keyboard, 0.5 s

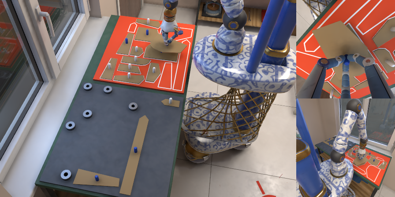R 112 1138 1315, 0 100 -1, -99 0 -16, 8, tips 0 -10 146, 12 6 146, -12 7 146. Base. Camera 1233, 0 78 62, 100 0 0

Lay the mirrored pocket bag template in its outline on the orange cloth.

> d45 f1 w128 q16 x8 thumb 0 -1 1
